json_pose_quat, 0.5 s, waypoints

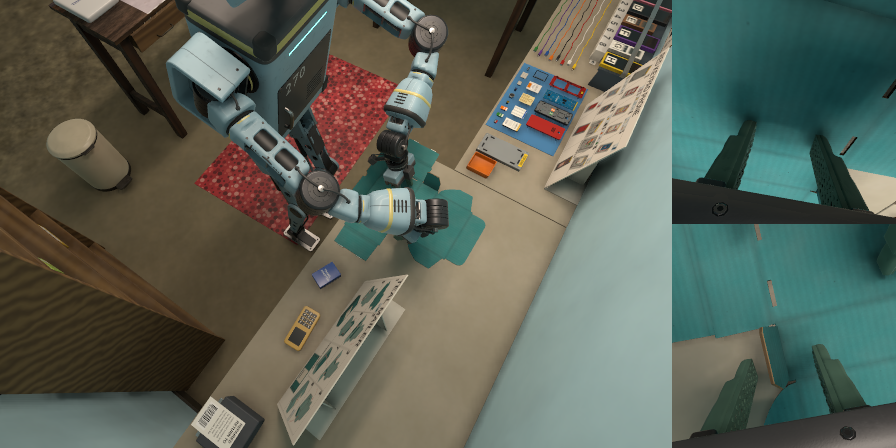R 520 -162 48, -31 4 -95, 7 100 2, 50. L 456 -11 17, 36 -2 -93, 6 100 0, 50. Base. Camera 598 -639 1120, -23 33 -92, 86 52 -3
{"right": {"position": [0.520, -0.162, 0.048], "rotation": [0.160, -0.033, -0.987, -0.017], "gripper": 0.050}, "left": {"position": [0.456, -0.011, 0.017], "rotation": [0.183, 0.032, 0.983, -0.005], "gripper": 0.050}, "base": [0.000, 0.000, 0.000]}

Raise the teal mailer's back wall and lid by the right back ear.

{"right": {"position": [0.523, -0.166, 0.044], "rotation": [0.194, -0.035, -0.980, -0.006]}, "left": {"position": [0.456, -0.010, 0.004], "rotation": [0.178, 0.033, 0.983, -0.004]}}
